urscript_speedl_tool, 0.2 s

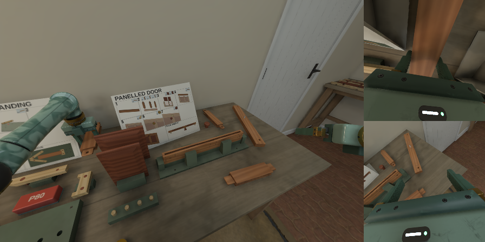R 445 261 287, 17 62 77, 98 1 -22, 110. L -446 428 421, 1 100 2, 93 -1 36, 60. Base. Head 0 36. Camera 501, 0 59 81, 100 0 0

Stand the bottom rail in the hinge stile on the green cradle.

speedl(in_tool([0.000, 0.000, 0.000, 0.00, 0.00, 0.00]), a=5) # right
rq_move(0) # right
speedl(in_tool([0.003, 0.023, -0.249, -0.13, 0.14, 0.17]), a=5) # left
rq_move(144) # left
set_base([0.000, 0.000, 0.00])
set_head([0.00, 0.00])
